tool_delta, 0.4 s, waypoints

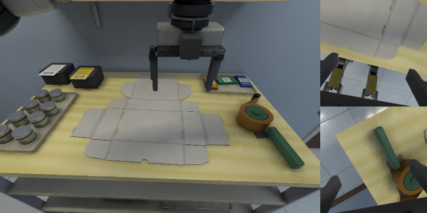R 448 247 227, -25 97 3, -94 -25 25, 110. L 50 176 276, 0 100 0, 100 0 0, 110. Base. Head 0 41. Camera 409, 0 66 75, 100 0 0

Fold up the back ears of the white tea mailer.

R448609581486509497500 L500500500 B500500500
